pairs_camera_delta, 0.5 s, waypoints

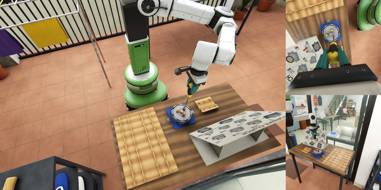R 248 -37 725, 7 56 83, -24 -79 56, 31. Base. Camera 884, -7 -56 -83

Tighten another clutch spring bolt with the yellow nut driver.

position x=+0 y=+2 z=+3 rotation rx=-0.2 ry=-1.3 rz=-2.0 grip=-31 | base forward=+0 left=+0 turn_left=+0.0
